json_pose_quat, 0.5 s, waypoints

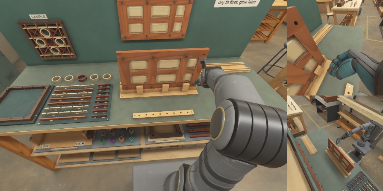R 503 -175 1024, 65 29 -70, 3 -93 -36, 5, tips 12 30 104, 20 48 105, 5 47 105. Base. Head -5 48. Camera 18 152 1493, 67 -6 -74, -9 -100 0
{"arm": {"position": [0.503, -0.175, 1.024], "rotation": [0.177, -0.921, 0.049, -0.345], "gripper": 0.005, "thumb": [0.012, 0.030, 0.104], "index": [0.020, 0.048, 0.105], "middle": [0.005, 0.047, 0.105]}, "base": [0.000, 0.000, 0.000], "head": [-0.086, 0.839]}

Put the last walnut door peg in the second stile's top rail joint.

{"arm": {"position": [0.539, -0.204, 1.108], "rotation": [0.304, -0.721, 0.283, -0.554], "gripper": 0.000, "thumb": [0.013, 0.039, 0.101], "index": [0.019, 0.043, 0.103], "middle": [0.005, 0.044, 0.103]}, "head": [-0.088, 0.839]}
